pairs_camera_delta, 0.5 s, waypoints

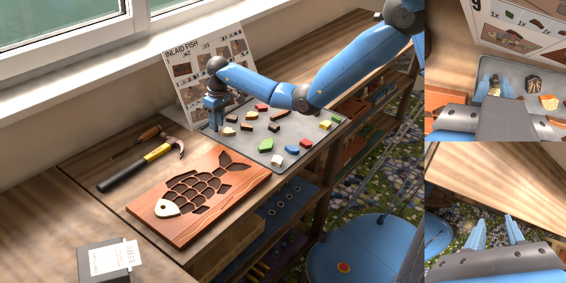R 659 -364 1653, -20 44 87, 17 -86 48, 42. L 15 -62 1505, -2 80 59, 63 -45 63, 26. Base. Camera 876, 1 -81 -59

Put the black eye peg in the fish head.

R: position x=+0 y=+0 z=+0 | L: position x=+0 y=+0 z=+0 grip=-26 | base forward=+0 left=+0 turn_left=+0.0
